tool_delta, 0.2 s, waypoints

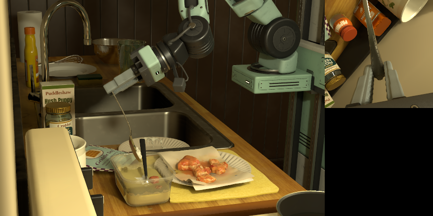R -109 299 1172, -84 51 -16, -13 -50 -86, 18. Camera 639, 0 28 96, 100 -2 0

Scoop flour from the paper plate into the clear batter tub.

R508524483485487480483
